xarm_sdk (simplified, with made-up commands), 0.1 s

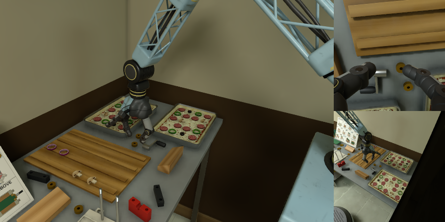R 742 -26 970, 3 0 -100, 100 7 3, 45, tips 0 -35 176, 30 123 158, 0 33 178, -30 124 157. Camera 175 573 1515, 51 -72 -46, -79 -61 8
arm.set_servo_cartesian([742.1, -26.3, 969.6, 178.3, 0.3, 94.1])
arm.set_gripper_position(249)
arm.move_thumb(0.0, -35.1, 176.0)
arm.move_index(30.3, 123.3, 158.3)
arm.move_middle(0.0, 32.9, 177.9)
arm.move_ring(-30.3, 124.3, 156.9)

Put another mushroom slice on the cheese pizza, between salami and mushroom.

arm.set_servo_cartesian([740.3, 7.6, 969.4, 178.3, 0.3, 84.1])
arm.move_thumb(0.0, -35.2, 176.0)
arm.move_index(30.3, 125.5, 156.8)
arm.move_middle(0.0, 33.0, 177.9)
arm.move_ring(-30.3, 124.4, 156.8)
